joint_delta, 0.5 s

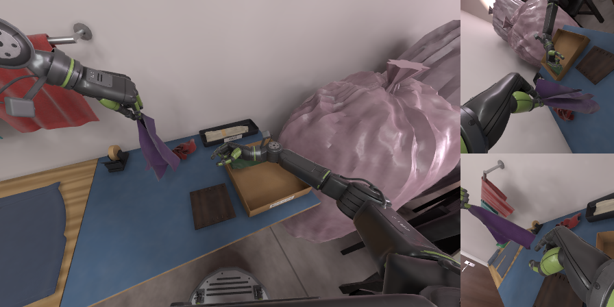R joints 52 29 -66 73 143 -46 -7, 496 29 980, -52 84 -16, 85 53 -1, 12, tips 15 28 125, 15 66 126, 6 44 74, -10 40 66, -22 39 59. L joints 119 65 -96 104 114 -64 -47, 488 243 1187, 41 9 -91, -19 98 1, 0, tips 16 -43 125, 17 -54 126, 6 -45 63, -10 -43 56, -22 -42 50. Torso joints 454. Base. Head -3 46. Camera 104 -3 1423, 69 -4 -72, -5 -100 0

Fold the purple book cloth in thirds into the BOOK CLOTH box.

R500500500501500501500501t500500500i500500499m500499500r500500500l500500500 L516448488524479532577500t501478491i503520491m500500500r500500500l501501500 B500500500 E500500
